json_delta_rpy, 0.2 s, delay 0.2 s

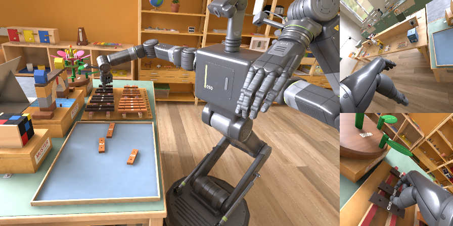R 264 -781 59, 0 0 -100, -50 -87 0, 11, tips 15 29 124, 15 64 126, 6 44 68, -10 41 60, -22 40 54. L 415 340 403, 0 0 -100, -100 0 0, 96, tips 15 12 123, 21 -106 124, 4 -106 125, -13 -107 122, -28 -104 102. Base. Camera 862 548 586, -60 -67 -44, -76 65 7

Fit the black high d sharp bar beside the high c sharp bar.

{"right": {"position": {"x": 0.3, "y": -0.3, "z": 0.6}, "grip": 0.16, "thumb": {"thumb_x": -0.1, "thumb_y": -2.2, "thumb_z": 0.1}, "index": {"index_x": -0.2, "index_y": 2.1, "index_z": 0.4}}}
